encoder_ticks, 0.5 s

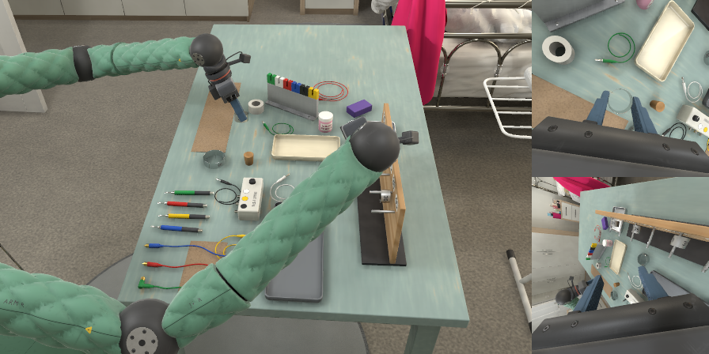R joints 70 25 -38 64 -89 84 18, 1016 -169 252, 19 75 -63, 25 -66 -71, 62. L joints 58 45 -51 101 -116 87 45, 844 259 86, 34 -17 -92, -2 -98 17, 39. Torso joints 543. Base. Camera 638 -993 978, 16 73 -67, 97 -24 -4
2844,2338,1616,2771,1038,3006,2258,62,2709,2565,1472,3203,728,3043,2558,39,543,0,0,2048

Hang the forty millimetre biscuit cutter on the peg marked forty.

2764,2361,1598,2956,958,2893,2203,62,2716,2475,1522,3089,915,3027,2457,30,543,0,0,2048
